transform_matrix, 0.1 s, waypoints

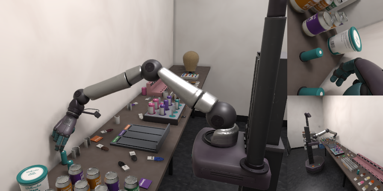R 724 168 95, 41 11 -91, -26 97 0, 39, tips 15 20 124, 24 74 125, 7 74 125, -10 40 66, -21 39 60. Base. Camera 55 900 642, 33 -89 -33, -94 -34 -3
matrix: -0.876 -0.257 0.408 0.724 -0.231 0.966 0.113 0.168 -0.423 0.004 -0.906 0.095; gripper: 0.039; thumb: 0.015 0.020 0.124; index: 0.024 0.074 0.125; middle: 0.007 0.074 0.125; ring: -0.010 0.040 0.066; little: -0.021 0.039 0.060
base: 0.000 0.000 0.000

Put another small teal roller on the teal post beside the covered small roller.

matrix: -0.881 -0.239 0.408 0.724 -0.215 0.971 0.103 0.168 -0.421 0.003 -0.907 0.070; index: 0.023 0.074 0.125; middle: 0.007 0.073 0.125
